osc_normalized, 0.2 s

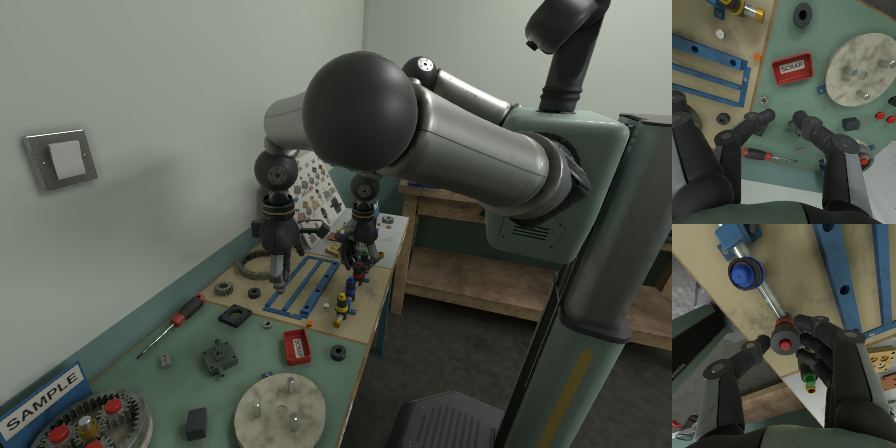R 418 79 76, 1 -1 -100, 97 -24 1, 32, tips 0 -24 145, 23 20 146, 0 26 146, -23 21 146. L 468 361 172, -1 0 -100, -43 90 1, 20, tips 0 19 145, 23 -102 129, 0 -18 147, -23 -102 129. Base. Camera 120 790 553, 43 -80 -42, -88 -48 3

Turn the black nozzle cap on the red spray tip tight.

[-0.001, 0.006, -0.001, -0.001, 0.001, -0.331, 0.76, 0.000, 0.056, -0.015, 0.000, -0.015, -0.006, 0.000, -0.035, -0.006, 0.000, -0.019, -0.006, 0.000, 0.000, 0.000, 0.000, 0.000, 0.000, 0.68, 0.000, 0.000, 0.000, 0.000, 0.000, 0.000, 0.000, 0.000, 0.000, 0.000, 0.000, 0.000, 0.000, 0.000, 0.000]
